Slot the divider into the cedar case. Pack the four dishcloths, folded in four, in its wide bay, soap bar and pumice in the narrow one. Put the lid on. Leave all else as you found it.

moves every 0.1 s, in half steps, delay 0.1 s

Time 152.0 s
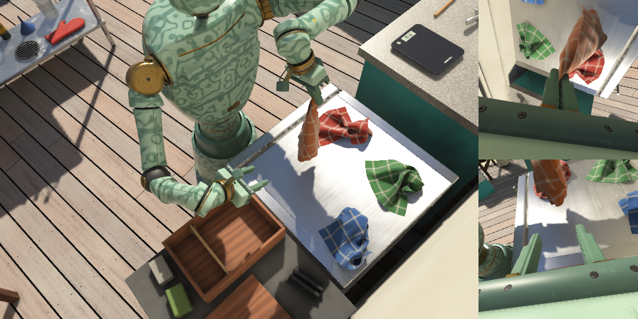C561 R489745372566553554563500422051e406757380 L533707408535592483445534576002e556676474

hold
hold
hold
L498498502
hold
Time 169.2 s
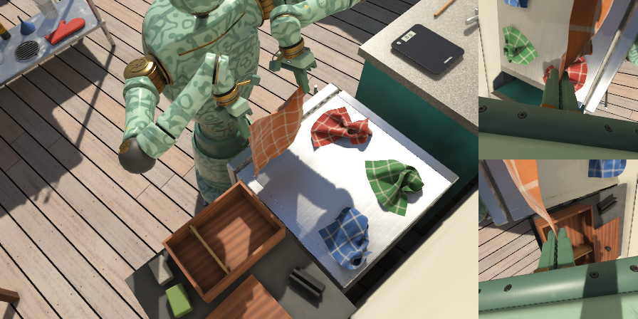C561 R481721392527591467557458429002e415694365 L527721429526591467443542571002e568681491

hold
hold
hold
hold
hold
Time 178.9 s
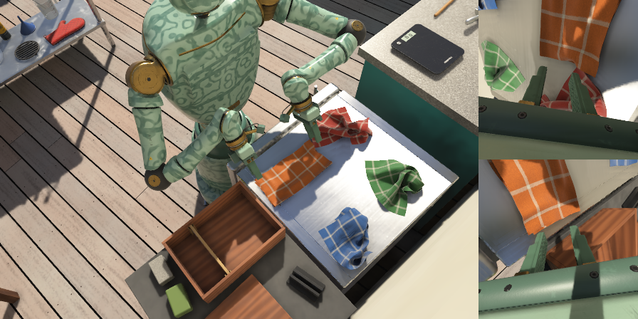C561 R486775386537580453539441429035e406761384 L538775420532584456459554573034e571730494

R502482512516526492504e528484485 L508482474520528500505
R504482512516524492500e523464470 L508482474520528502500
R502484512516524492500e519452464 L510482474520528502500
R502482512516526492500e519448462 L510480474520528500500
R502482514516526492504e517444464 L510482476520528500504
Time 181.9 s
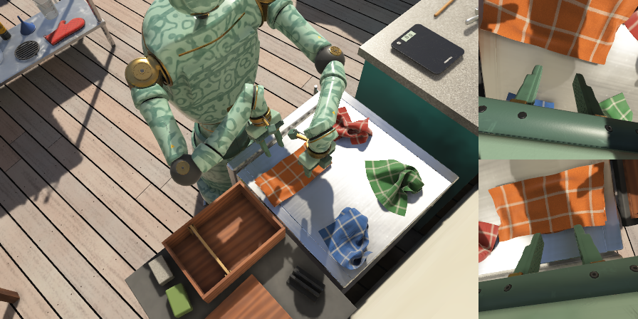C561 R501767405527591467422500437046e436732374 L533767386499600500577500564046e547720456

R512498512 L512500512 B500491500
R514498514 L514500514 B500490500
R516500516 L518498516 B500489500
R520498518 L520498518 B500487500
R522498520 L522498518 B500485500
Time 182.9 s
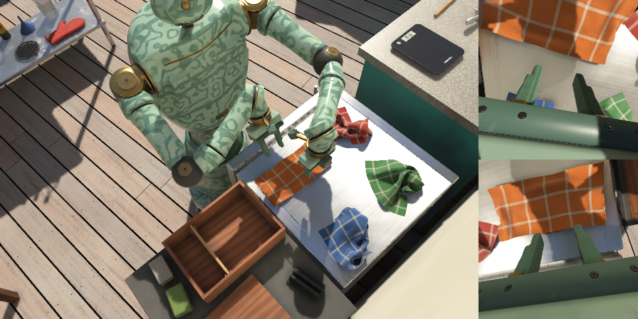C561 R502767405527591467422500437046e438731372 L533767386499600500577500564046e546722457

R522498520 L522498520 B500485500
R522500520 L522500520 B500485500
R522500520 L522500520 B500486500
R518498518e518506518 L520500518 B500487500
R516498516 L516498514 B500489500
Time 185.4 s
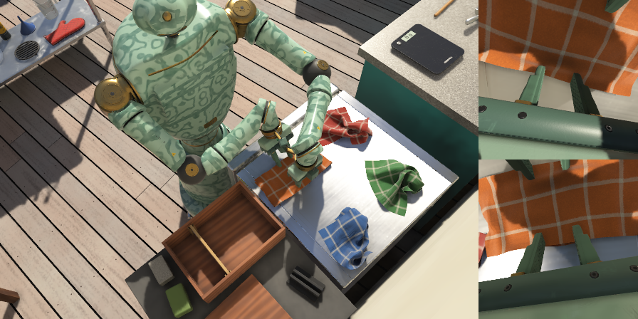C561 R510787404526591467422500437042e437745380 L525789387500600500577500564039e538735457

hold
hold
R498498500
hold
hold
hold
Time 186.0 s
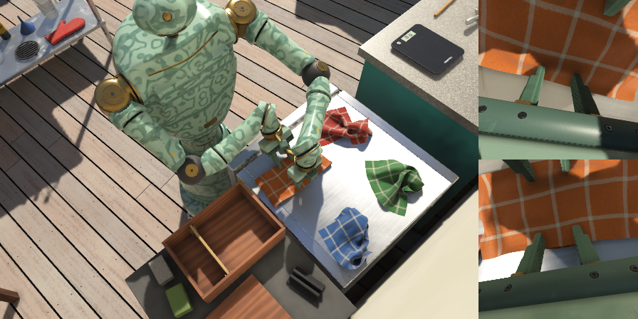C561 R510789404527591467422500437042e437746381 L525790387500600500577500564039e538736458

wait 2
R500500498
L500502502
R500502500 L500504500
R500504500 L498504500
L498504500
R500502500
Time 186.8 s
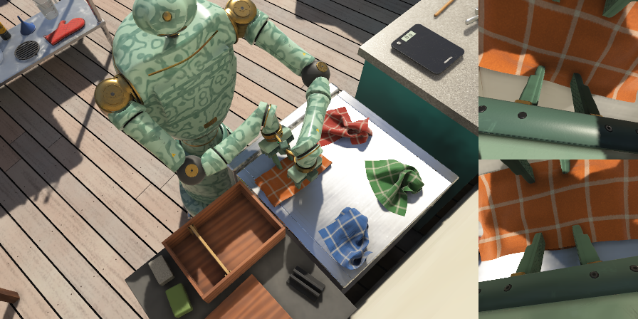C561 R510790404527591467422500437042e437747381 L525791387500600500577500564039e538737458

R502502500 L500502502
R502504500 L498504502
R500502500 L498504500
R500502498 L498504500
R500502498500500500497
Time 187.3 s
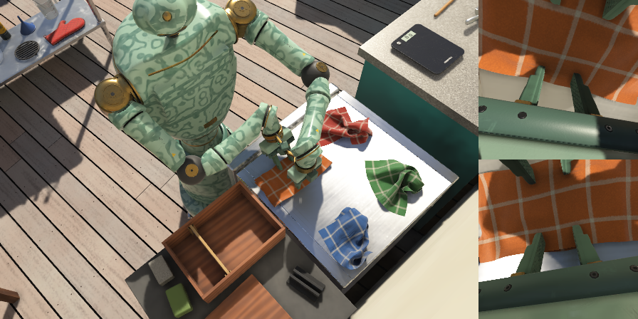C561 R510791404527591467422500437042e437747381 L525792387500600500577500564039e538737458

R500504498
hold
R500504498
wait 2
R500504500500500500493 L500502500500500500493
L500504500
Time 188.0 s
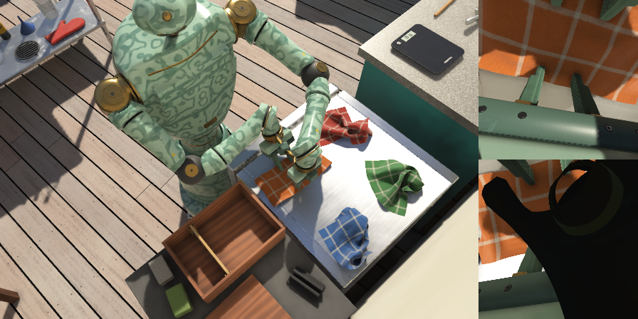C561 R510791403527591467422500437039e436747381 L525792387500600500577500564039e538737458

hold
hold
R500504500500500500493 L500502502500500502493
hold
R500502500500500500493 L500504500500500500493
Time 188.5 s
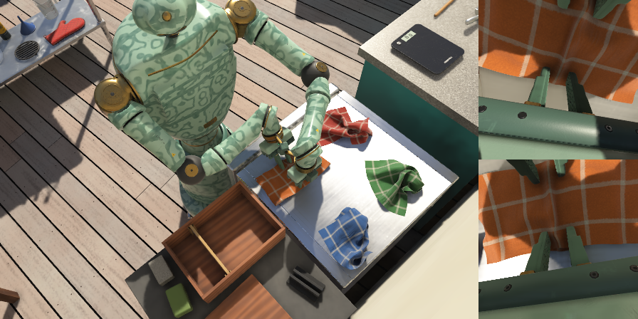C561 R510791403527590467422500437025e437747381 L525792387500600500577500564025e538737458

hold
R500504500502500500493 L500504500502500500493
hold
L500504502500500500500
hold
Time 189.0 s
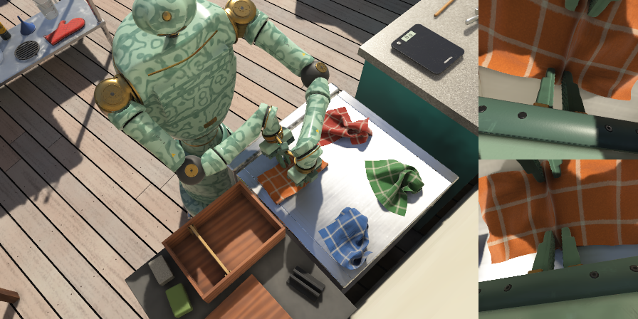C561 R510791403527591467422500437012e436747381 L525792387500600500577500564012e537737458

R500504500500500500496 L500502502500500500495
hold
R500504500500500500495 L500504500
hold
hold
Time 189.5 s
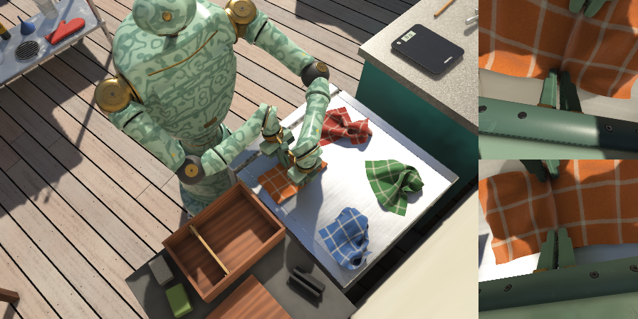C561 R511791403527590467422500437004e436747381 L525792387500600500577500564007e538737458

hold
hold
hold
hold
hold
R498504500
hold
hold
hold
hold
hold
hold
R500506500
hold
R498504500
hold
hold
L500502500
hold
L500504500
hold
hold
R500506500
hold
R500504500
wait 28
R498486500502498502500 L500484500500498500500
R498470500502496502500 L500466500
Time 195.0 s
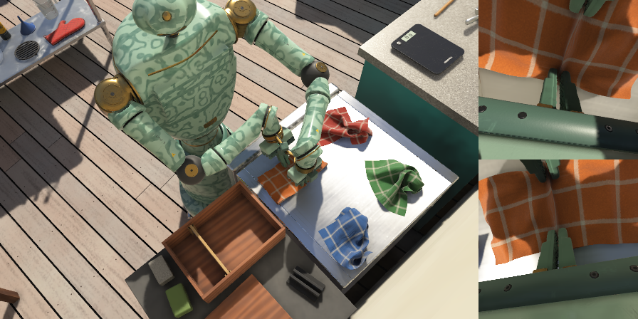C561 R511791403527591467422500437004e436747381 L525792387500600500577500564007e537737458

R500460500502494502500 L500454500502496502500
R500458500502494502500 L500454502
R498454498502494504500 L500452502502494502500
R496452498502492504500 L500452502502492502500
R496450496502490502500 L500450502504490502500
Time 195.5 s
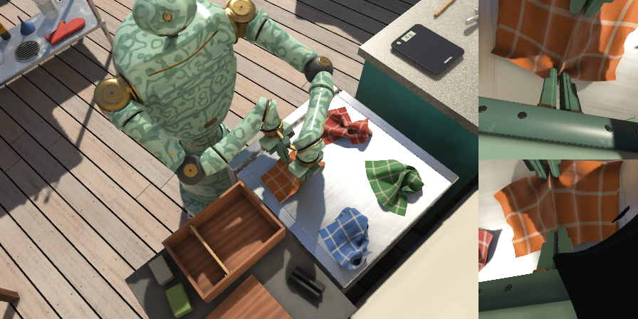C561 R510780403526592470426500433004e438742379 L525780387498600501574500567006e540731457

R494452496502490502500 L500450502504490502500
R494450496504490502500 L500450500502490502500
R496450498504492504500 L502450502502490502500
R496450498502492504500 L500450502502492504500
R496454496502492502500 L500454502502492504500
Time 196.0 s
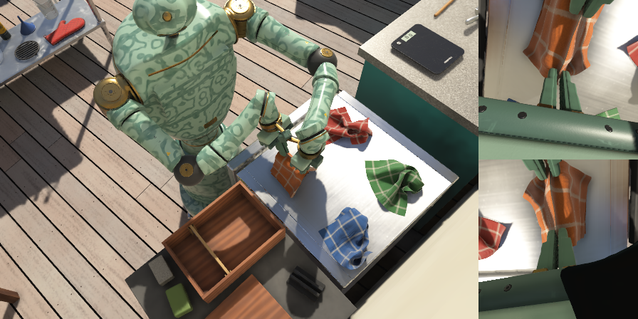C561 R509766402527593475432500427004e438734374 L525766387496600503568500574006e541721456

R496472498502494502500 L500470502
L500488500502498500500
L500500500
hold
hold
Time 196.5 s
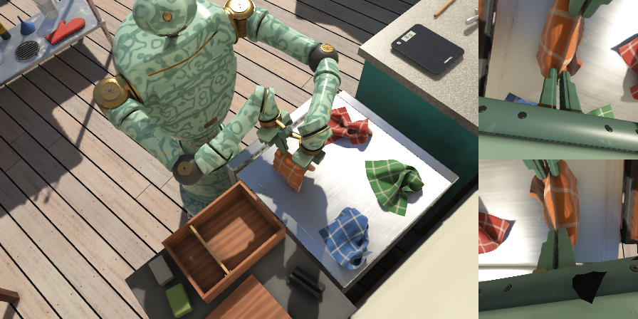C561 R509762401526594477435500424004e439729373 L525761387495600505565500576006e542717455

hold
hold
hold
hold
hold
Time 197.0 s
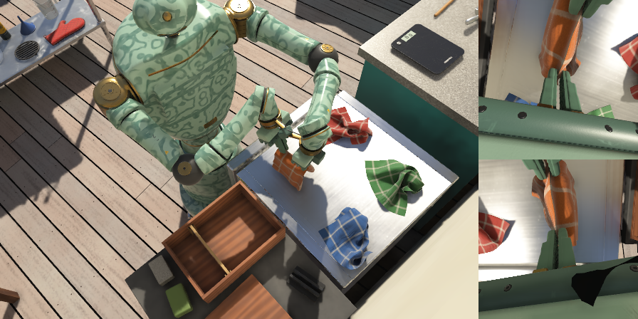C561 R509762401526594477434500424004e439729373 L525762387495600505565500576006e542717455

hold
hold
hold
hold
hold
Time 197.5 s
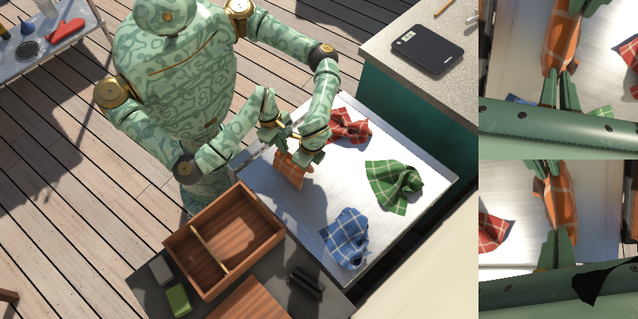C561 R509762401526594477434500424004e439730373 L525762387495600505565500576006e542717455

hold
hold
hold
hold
hold
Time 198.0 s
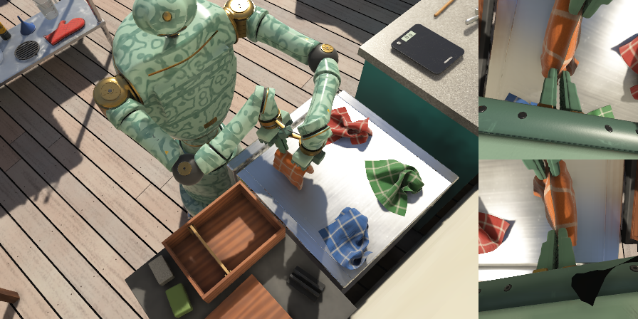C561 R509762401526594477434500424004e439730373 L525762387495600505565500576006e542717455

hold
hold
hold
hold
hold
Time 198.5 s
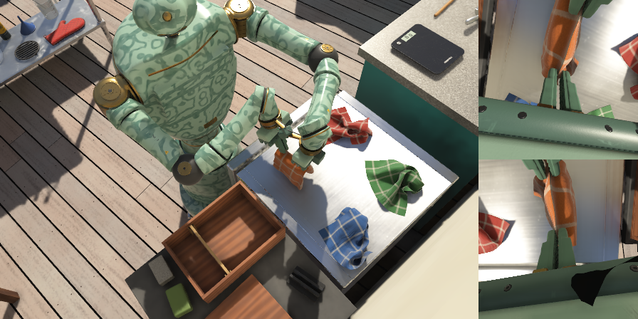C561 R509762401526594477434500424004e439730373 L525762387495600505565500576006e542717455

hold
hold
hold
hold
hold
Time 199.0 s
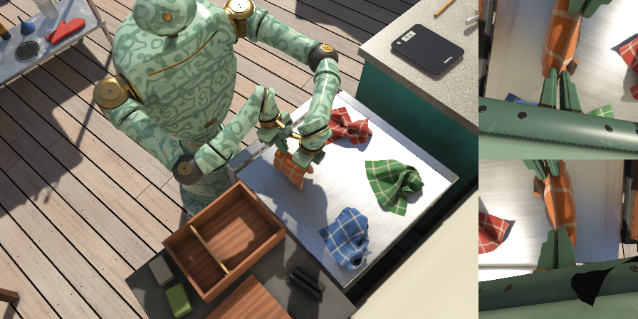C561 R509762401526594477434500424004e439730373 L525762387495600505565500576006e542717455

hold
hold
hold
hold
hold
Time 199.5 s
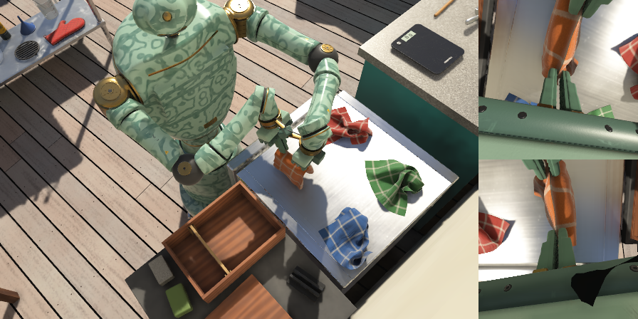C561 R509762401526594477434500424004e439730373 L525762387495600505565500576006e542717455

hold
hold
hold
hold
hold
hold
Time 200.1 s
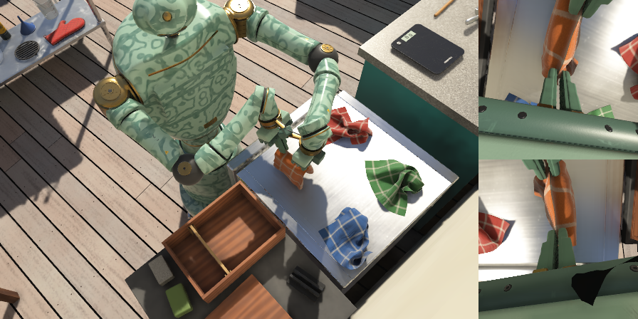C561 R509762401526594477434500424004e439730373 L525762387495600505565500576006e542717455

hold
hold
hold
hold
R488486488498488502500 L494486494496488502500
R478472474494476504500 L490472486494478506500
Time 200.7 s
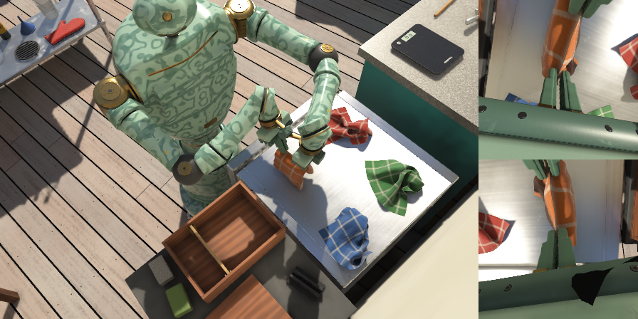C561 R509762401526594477434500424004e439730373 L525762387495600505565500576006e542717455

R473468469494472506500e478490476 L488468482494474508500
R477470468494472508500e480492478 L486470482494472508500
R479472466492474508500e480488478 L488472484494472508500
R479472466492474508500e480486478 L488472486494474506500
R477472466492474508500e478488478 L486472486492474506500
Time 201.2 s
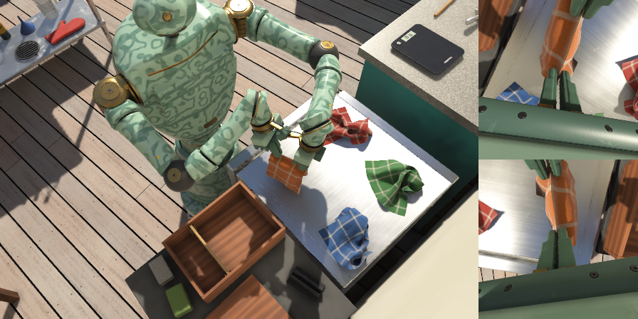C561 R503754393527594478454492411004e433727366 L522754383488599497546508589006e542713454

R477474466492474506500 L486472486492474506500
R479472466490472506500 L486472484492472506500
R479472466490474506500 L486472484492474506500
R479472464492474506500 L486472486492474504500
R481474464492474504500 L484474484490474504500
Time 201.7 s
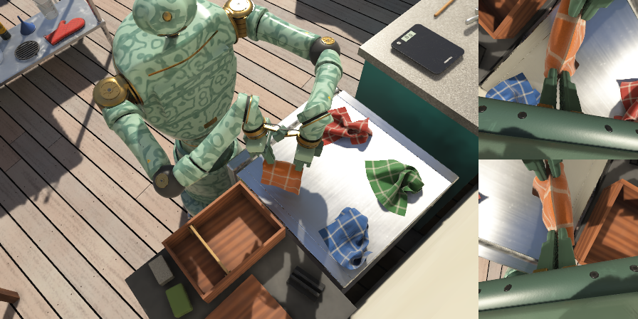C561 R498747384527594477478483404004e427724361 L519747379484598487522517596006e542709455

R477482454488474504500e468490479 L478480476488474504500
R473490447486474504500 L473488467488474504500
R473494441486474502500 L471494461486474502500
R473496439486474502500e456518483 L471496461486474502500
R473494441486476502500e454510481 L469494461486476502500
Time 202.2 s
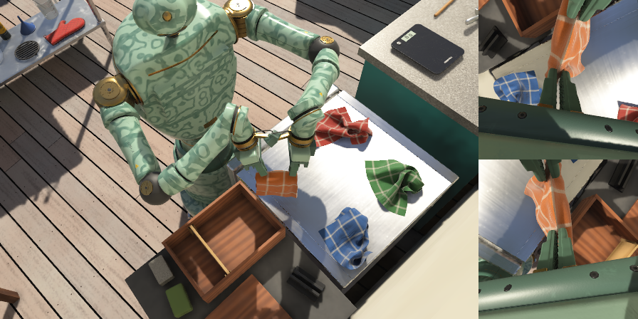C561 R491743371529592475503473404003e418724356 L513743371486595473497527596006e541708453

R473492443486476500500e456516485 L469492461486474500500
R473494443486474500500 L469494461486474500500
R475494440484474500500 L469494463486474500500
R477494440484474498500 L469494463486476498500
R475494440486476496500 L469494461486476496495
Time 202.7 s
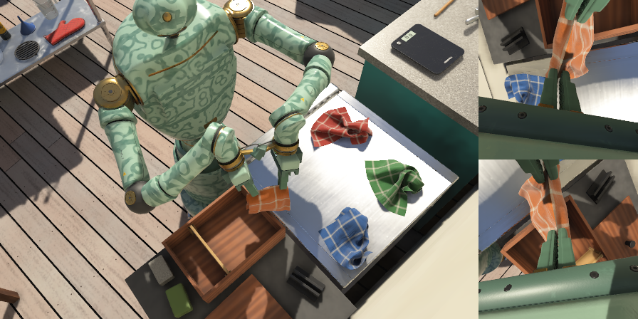C561 R484741355535589471526461411003e406730352 L505741360493591458474539589005e537708448

R475494440486476496500e466540507 L467494461486474496500
R477494440486474496500e472540511 L465494461486474496500
R483496456488480498500 L475494470490480496500
R492498480 L490498486
L498498498
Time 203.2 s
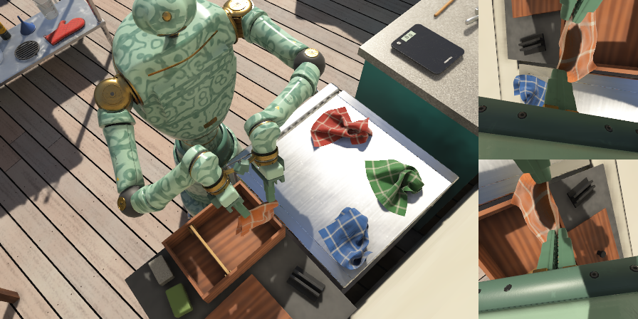C561 R478740340544585470543451424003e398739354 L497740350507585448458550576000e529706440

hold
hold
hold
hold
hold
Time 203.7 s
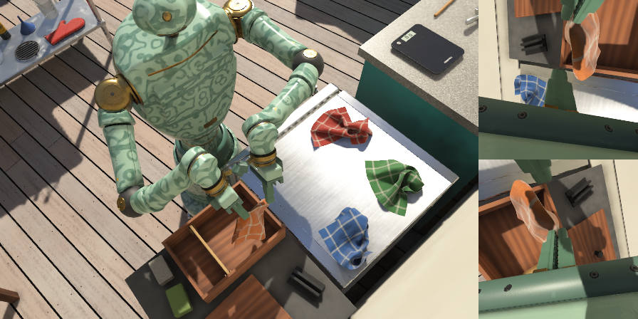C561 R478740339544584469543450425003e398739354 L497740350507585448457550575000e528706440

hold
hold
hold
hold
hold
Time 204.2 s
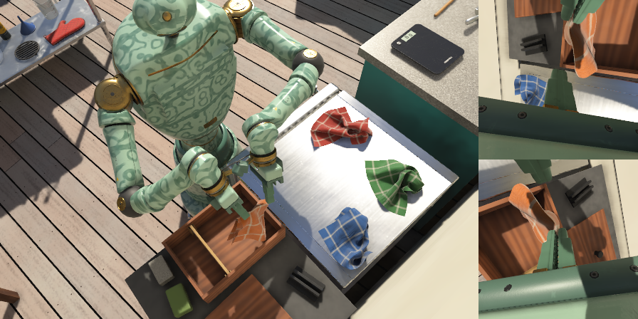C561 R478740339544584469543450425003e398739354 L497740350507585448457550575000e528706440

hold
hold
hold
hold
hold
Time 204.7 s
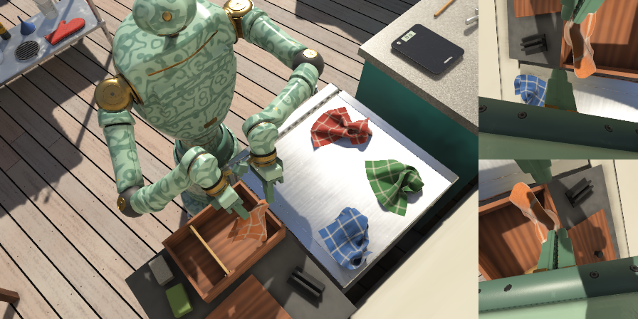C561 R478740339544584469543450425003e398739354 L497740350507585448457550575000e528706440

hold
hold
hold
hold
hold
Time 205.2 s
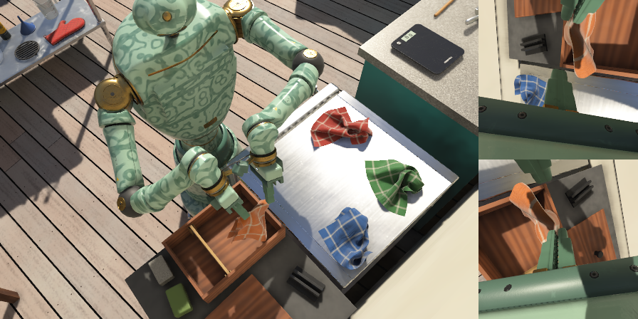C561 R478740339544584469543450425003e398739354 L497740350507585448457550575000e528706440

hold
hold
hold
hold
hold
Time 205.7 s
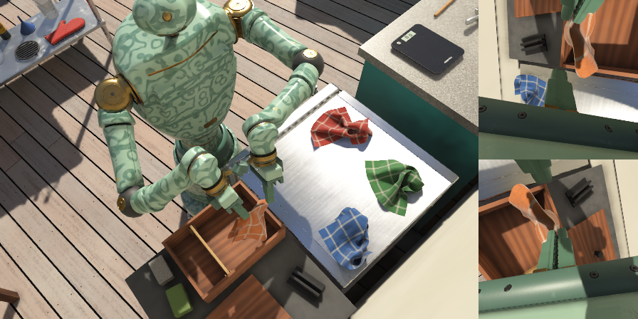C561 R478740339544584469543450425003e398739354 L497740350507585448457550575000e528706440

hold
R502498502 L502498504500500500510
R516496512500496500500 L518498522502498502507
R532494523502494498500 L537498539502496504500
R543494531502494498500 L547496549502496506504
R543494533502494498500 L549496551504496506507
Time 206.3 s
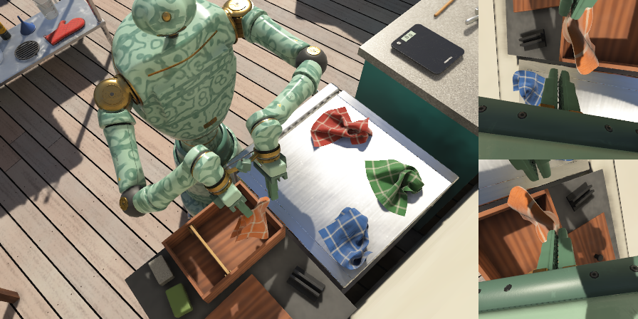C561 R482740341545585471545451425003e401738354 L501740354507586449455549575004e532706444

R541492531502492498500 L545498549506496504500
R541494529502492498500e540500513 L545498549504494504504
R541494529502494498500e540500515 L545498549504494504500
R541492531502494498500e538498515 L547498549504496506504
R541492531502492498500 L545496549504496506500
